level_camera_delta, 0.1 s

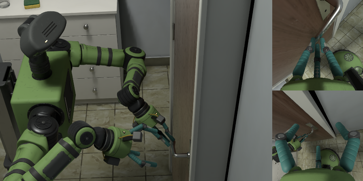R 1 1001 863, 80 56 21, 25 1 -97, 102. L 68 1220 1096, 61 73 -30, -40 -4 -91, 16. Camera 2216, -3 66 75, 100 4 0

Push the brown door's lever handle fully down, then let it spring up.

R503502498500500500500 L504467500500500501511
